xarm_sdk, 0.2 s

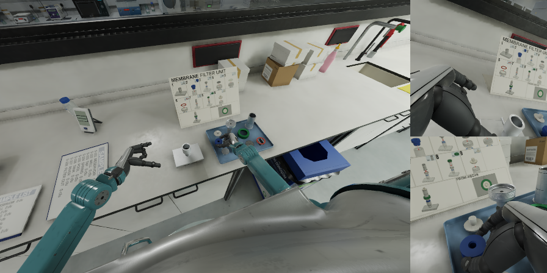R 497 -249 31, 50 55 -67, 74 -67 0, 22, tips 15 21 124, 15 72 125, 6 44 72. L 435 81 173, 17 -85 -50, -98 -19 0, 72, tips 15 12 123, 16 -106 124, 6 -44 74. Base. Camera 92 -25 653, 59 -20 -78, -33 -95 0
right.set_servo_cartesian([496.7, -249.0, 30.8, -179.9, -48.0, 47.7])
right.set_gripper_position(194)
right.move_thumb(15.4, 21.1, 124.0)
right.move_index(15.5, 72.2, 124.9)
right.move_middle(6.2, 43.7, 72.0)
left.set_servo_cartesian([435.0, 80.9, 173.5, 179.9, -60.1, -78.7])
left.set_gripper_position(638)
left.move_thumb(15.2, 12.3, 123.0)
left.move_index(15.6, -105.5, 123.8)
left.move_middle(6.1, -43.9, 74.4)
base.move(0.0, 0.0, 0.0)

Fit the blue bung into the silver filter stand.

right.set_servo_cartesian([496.7, -249.0, 42.0, -180.0, -48.0, 47.7])
right.set_gripper_position(61)
right.move_thumb(15.9, 31.5, 122.2)
right.move_index(16.5, 61.6, 123.0)
right.move_middle(6.2, 43.7, 69.0)
left.set_servo_cartesian([435.1, 80.6, 173.5, 179.9, -60.1, -78.7])
left.set_gripper_position(634)
left.move_thumb(15.1, 11.9, 123.1)
left.move_index(15.8, -105.7, 124.2)
left.move_middle(6.1, -43.9, 74.3)
